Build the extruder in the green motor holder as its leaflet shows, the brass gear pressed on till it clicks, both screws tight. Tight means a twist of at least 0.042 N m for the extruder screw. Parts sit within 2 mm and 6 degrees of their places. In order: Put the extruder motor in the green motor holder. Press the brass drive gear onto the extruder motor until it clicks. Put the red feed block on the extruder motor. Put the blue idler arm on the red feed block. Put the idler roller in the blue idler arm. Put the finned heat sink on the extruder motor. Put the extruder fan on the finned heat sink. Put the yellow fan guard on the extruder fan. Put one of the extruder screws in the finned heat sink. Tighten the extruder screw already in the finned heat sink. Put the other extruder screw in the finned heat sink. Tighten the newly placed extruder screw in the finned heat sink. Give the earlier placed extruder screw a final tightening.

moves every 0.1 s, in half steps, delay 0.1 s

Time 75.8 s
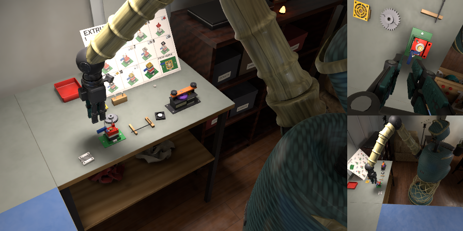C543 R437693456493600502556506418024e524552432

R542518573519486525500
R547520580519484521500
R551522585519484514500
R556526591518484507500
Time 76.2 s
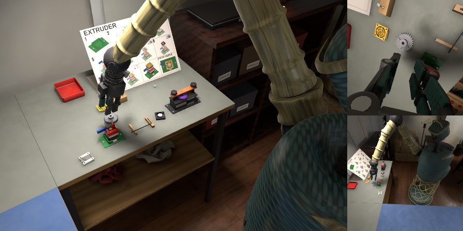C543 R446696471474596513562527426030e532548437

R556526592514484499500
R558526594513482495500
R559526596508482490500
R556526592503484487500e540524584
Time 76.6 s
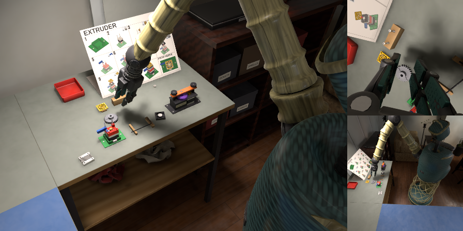C543 R458702491471594519570535438030e536550447

R553524589495484485500e556532601
R552522581486482482500e574544617
R548518572478484482500e580556620
R544518562472486483500e575566613
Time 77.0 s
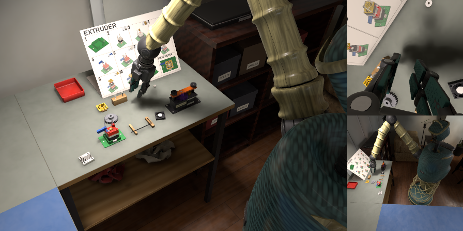C543 R470708509479597511582524447030e549558470

R535516552474488483500e561566596
R527512541479490486500e542560573
R518516527484492491500e520546547
R511520514491496494500e504532530
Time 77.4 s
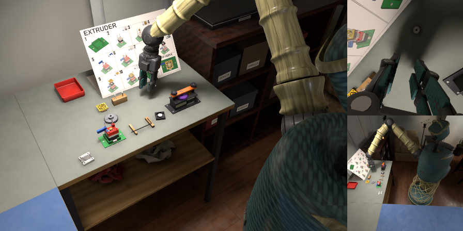C543 R478712521490599491588504453030e563571491

R505514505497498496500e499516515
Re498504502
hold
R500498498
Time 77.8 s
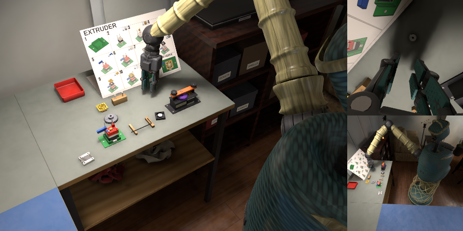C543 R480715523493599486589500455030e564576495

R500502502
R508512517
R513520534
R516524539
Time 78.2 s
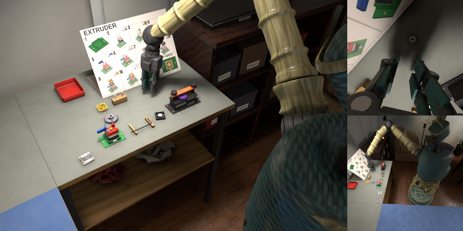C543 R481716525493599486589500455030e564578497

R515522534
R508512517
hold
R500496498
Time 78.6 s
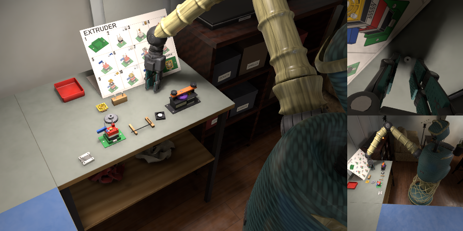C543 R483720531493599486589500455030e565581500

hold
R500500500500500500470
hold
R500498498
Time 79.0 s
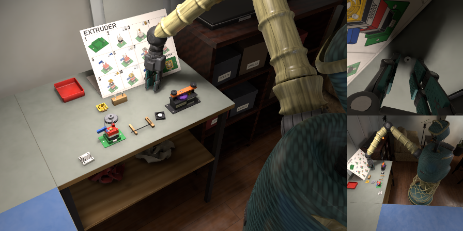C543 R483720531493599486589500455027e565581500

hold
hold
hold
R500478498
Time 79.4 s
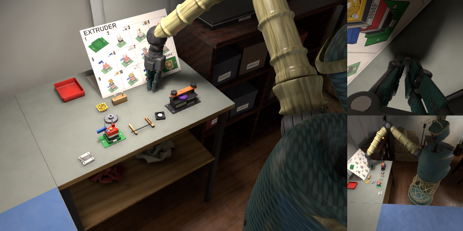C543 R483720531493599486589500455012e565581500

R499458496502500502500
R494454483509496504500
R490466469516490507500
R481476457525486511500
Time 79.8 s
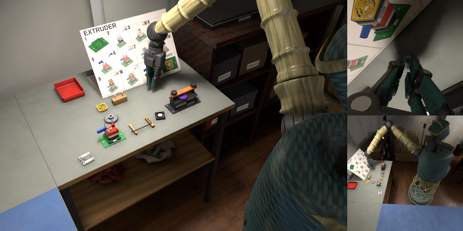C543 R482713529491599490590504457012e567574494

R476484446530484514500
R472482434534480515500
R470480427535478513500
R466478417531474510500
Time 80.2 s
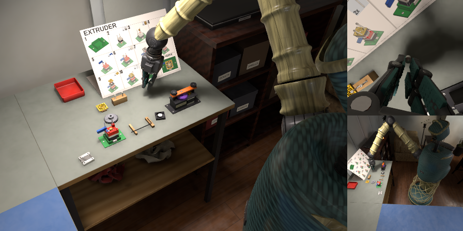C543 R478710520482598508593520470012e560563482

R463478410524472505500
R462478406515470501500
R461478404508468498500
R463478401505466497500
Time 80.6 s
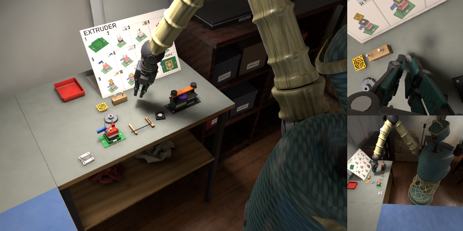C543 R470705501474594522596528494012e544551457

R461476402504466497500
R461476402501468496500
R461476404498468492500
R464478407495468487500
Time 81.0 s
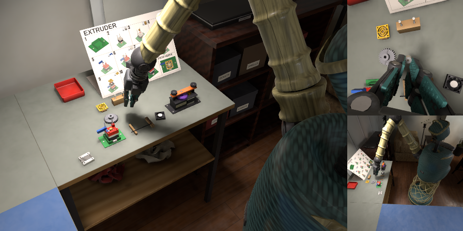C543 R460699477472594518595524521012e543547448

R468480415490470482500
R470482423484474475500
R474484432479476470500
R477486437477478468500
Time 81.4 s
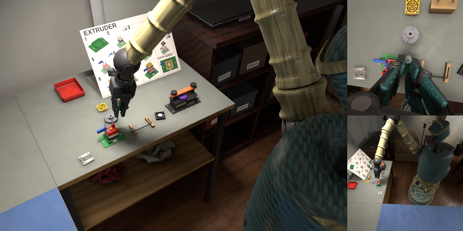C543 R454695461482598508591514538012e545551457

R479490441475478468500
R483508450478482472500
R486528462481486479500
R491540477487492488500
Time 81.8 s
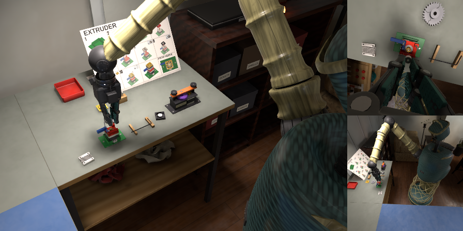C543 R449695448507599489585500552012e537566471

R498540490
R502524498498500498500
hold
hold
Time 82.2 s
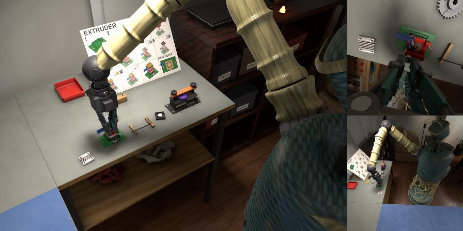C543 R449701446511598485584499555012e533570473

R488508513502500502500
R480516523
R485516515
R496512503
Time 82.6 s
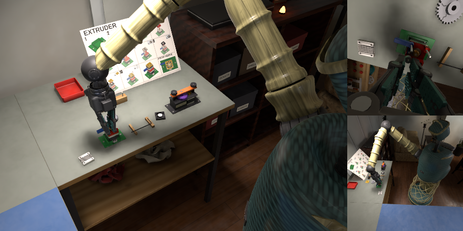C543 R446703448510598486584499555012e532571473

R504510497
R503510495
R502508498
hold
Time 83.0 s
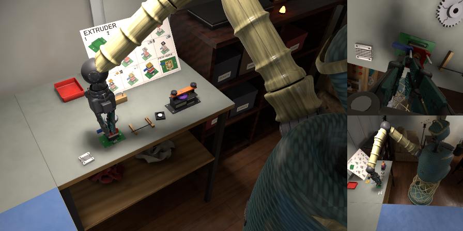C543 R446705449510599486584499555012e530572474

hold
hold
hold
R500500498500500500510
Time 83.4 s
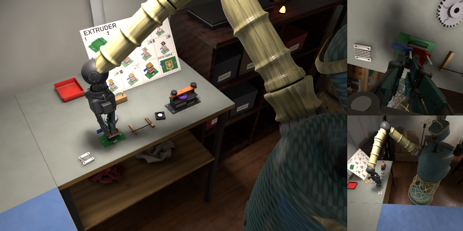C543 R446706449510599486584499555012e530573474

R500500498500500500508
hold
R500498500
hold
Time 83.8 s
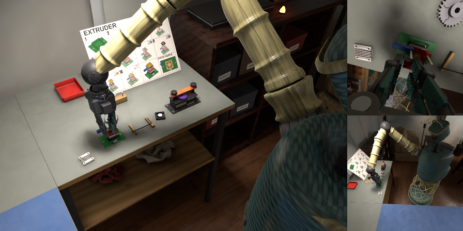C543 R446706448510599486584499555020e530573473

hold
hold
R500480498
R500460498502502502500
R496458493505512505500
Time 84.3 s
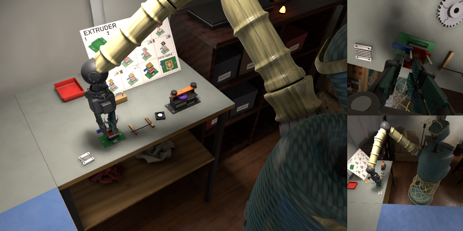C543 R446705449510598486584499555020e531572473

R493472485508524511540
R486492481510534516500
R483506477513542522500
R483514475512548526500
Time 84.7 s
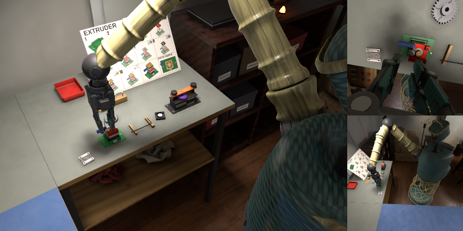C543 R444699446501600491591503540036e533564466

R482514471510550529500
R481514469506552529500
R481518469500556529500
R479520468493558524500
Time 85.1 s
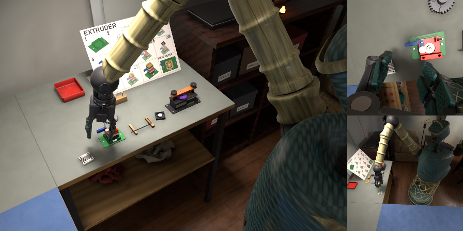C543 R440702441479598502598521505060e528553442

R479520466488560519500
R478520464483562516500
R480522463480562510500
R480520465479558506500
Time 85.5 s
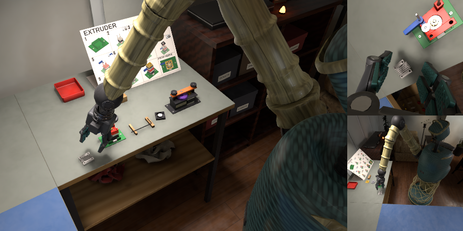C543 R435707432466594507582534454060e517552417

R482518471481550506500
R487512478484536503500
R492508483488524502500
R496504493494514501500
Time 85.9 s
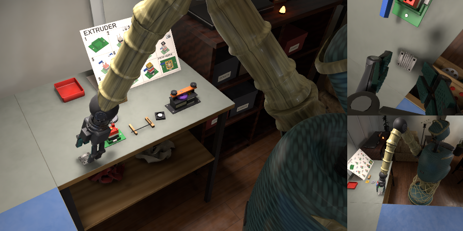C543 R432710427465593507562529427060e513554412

hold
hold
hold
R496504501499498494500
